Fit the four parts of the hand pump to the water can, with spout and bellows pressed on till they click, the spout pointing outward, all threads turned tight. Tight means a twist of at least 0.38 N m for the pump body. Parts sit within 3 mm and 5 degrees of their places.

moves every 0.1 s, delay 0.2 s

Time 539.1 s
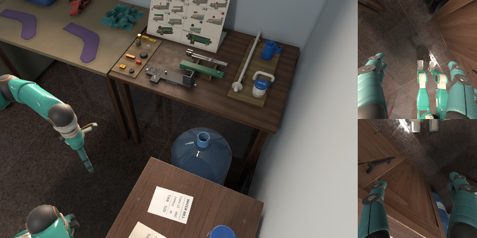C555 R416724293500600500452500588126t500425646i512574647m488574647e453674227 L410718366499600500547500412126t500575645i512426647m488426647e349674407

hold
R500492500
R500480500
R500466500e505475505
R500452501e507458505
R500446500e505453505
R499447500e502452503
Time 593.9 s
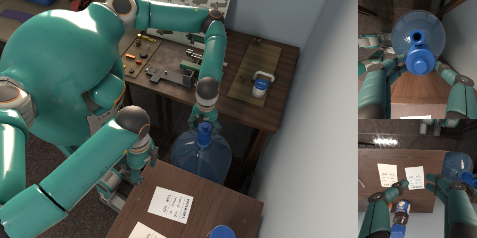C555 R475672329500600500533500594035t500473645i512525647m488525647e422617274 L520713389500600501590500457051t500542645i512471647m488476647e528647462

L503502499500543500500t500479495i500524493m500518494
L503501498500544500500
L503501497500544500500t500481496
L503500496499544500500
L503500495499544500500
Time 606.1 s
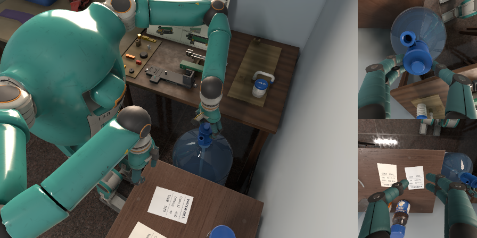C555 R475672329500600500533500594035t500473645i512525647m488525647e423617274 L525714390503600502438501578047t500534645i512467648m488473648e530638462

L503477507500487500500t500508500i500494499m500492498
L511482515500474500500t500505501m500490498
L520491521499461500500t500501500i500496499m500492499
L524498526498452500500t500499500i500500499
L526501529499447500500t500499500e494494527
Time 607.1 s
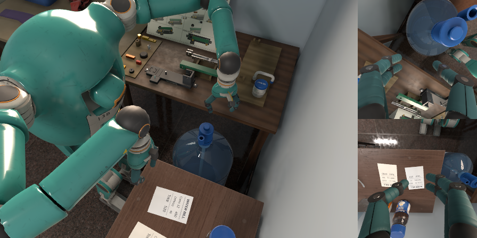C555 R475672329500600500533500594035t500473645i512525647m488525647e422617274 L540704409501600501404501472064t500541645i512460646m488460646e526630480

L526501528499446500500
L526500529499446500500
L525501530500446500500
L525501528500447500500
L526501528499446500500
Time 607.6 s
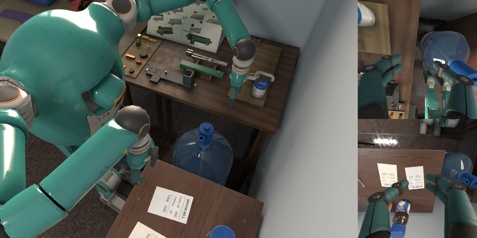C555 R475672329500600500533500594035t500473645i512525647m488525647e422617274 L554705425500600501475501403064t500541645i512460646m488460646e522628490

L526501529500446500500
L526500529500446500500e497497505
L526501528500446500500e498497503
L526501529500446500500e499499501
L526500529500447500500
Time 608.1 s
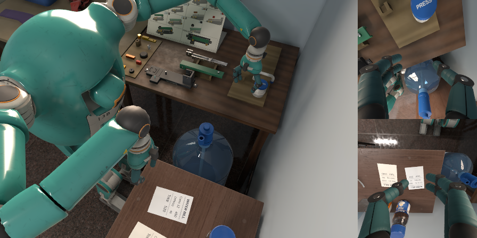C555 R475672329500600500533500594035t500473645i512525647m488525647e423617274 L567705439499600501563501422064t500541645i512460646m488460646e519628494

L525501529500447500500
L525502528500446500500
L525501528501446500500
L524501528501449500500
L521501524500456500500
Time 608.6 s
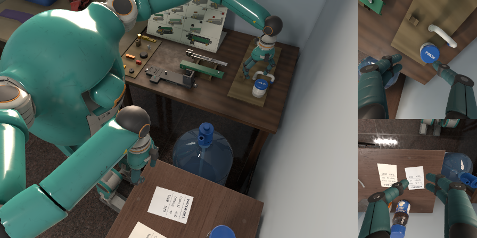C555 R475672329500600500533500594035t500473645i512525647m488525647e422617274 L583706457499600500597501525064t500541645i512460646m488460646e520629493

L518500519500463500500
L513500513501474500500
L508500508501484500500
L504500504500492500500
hold
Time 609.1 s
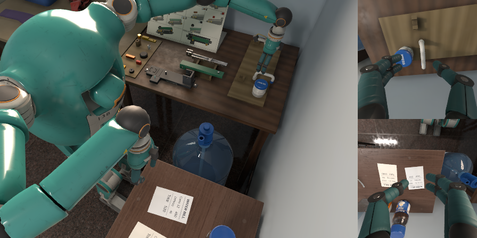C555 R475672329500600500533500594035t500473645i512525647m488525647e422617274 L593706469499600500555501584064t500541645i512460646m488460646e523633487

hold
hold
hold
L501503501501499500500t500492500i500508500m500508500
L502507502501497500500t500488500i500512500m500512500
L503510502501497500500t500488500i500512500m500512500
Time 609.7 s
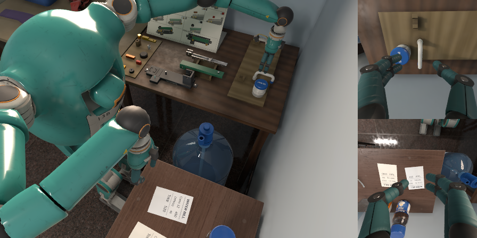C555 R475672329500600500533500594035t500473645i512525647m488525647e422617274 L594706470499600500545501589064t500541645i512460646m488460646e523633486

L503511502501498501500t500488500i500512500m500512500
L502512502501498501500t500498500i500502500m500502500
L501512501t500491498i500507499m500507499
L501511501t500498500i500501500m500502500
L501511500t500492498i500506499m500507499
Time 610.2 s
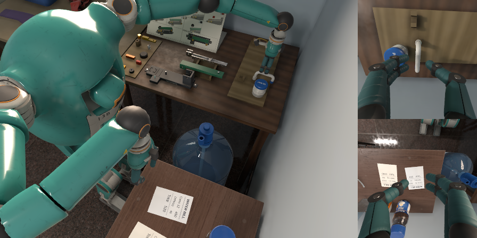C555 R475672329500600500533500594035t500473645i512525647m488525647e422617274 L595712471497600502541499591035t500526645i512474646m488474647e525637482

L500512500t500499501i500502500m500502500
L500511500t500496499i500504499m500504499
L500508500t500489496i500509497m500509497
L500506500t500502501i500500501m500500501
hold
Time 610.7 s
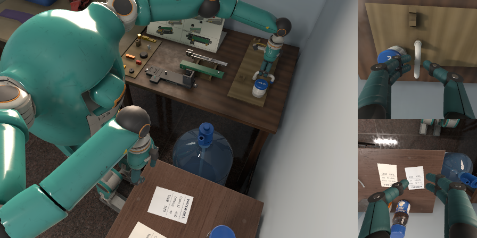C555 R475672329500600500533500594035t500473645i512525647m488525647e422617274 L595718471497600502541499591024t500520645i512479646m488479646e525640480

L500501500m500495502
hold
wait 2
Lt500495500i500505500m500505500
L500501500
Lt500495500i500505500m500505500
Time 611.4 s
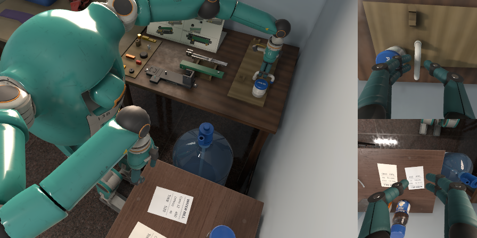C555 R475672329500600500533500594035t500473645i512525647m488525647e422617274 L595719471497600502541499591026t500522646i512480647m488479647e525641480

Lt500495500i500505500m500505500
Lt500495500i500505500m500505500
Lt500495500i500505500m500505500
Lt500499500i500503500m500506500
Lt500495498i500504498m500504498
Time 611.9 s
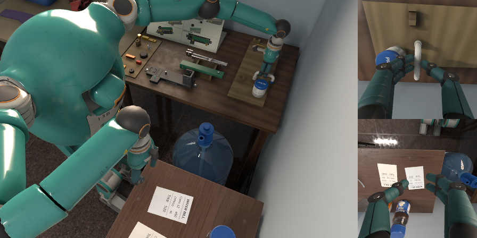C555 R475672329500600500533500594035t500473645i512525647m488525647e422617274 L595719471497600502541499591011t500515646i512486647m488486647e525641479

Lt500485493i500511495m500510495
Lt500476488i500517492m500516492
Lt500475486i500519491m500518491
L501498500m500519491
L501490499i500520491
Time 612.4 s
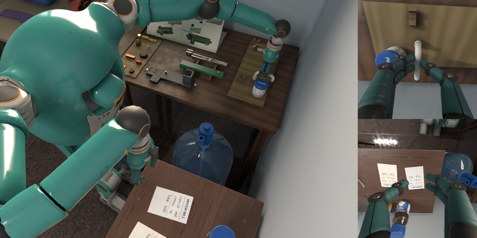C555 R475672329500600500533500594035t500473645i512525647m488525647e422617274 L595719471497600502541499591007t500513645i512488646m488489646e525641479

L500480499t500477487
L499473499
L498468497
L495463494
L490459490500502500500
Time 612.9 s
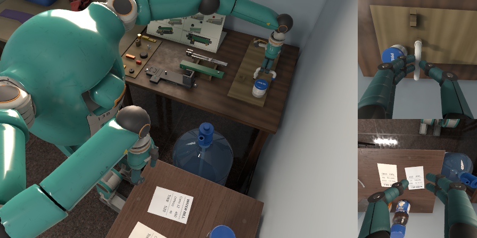C555 R475672329500600500533500594035t500473645i512525647m488525647e422617274 L596713471498600502541499591006t500512645i512488646m488489646e525637482

L482466479500508500500
L474476468500515500500
L469487459499520501500e493485511
L466494455499523501500
L464497454499524501500
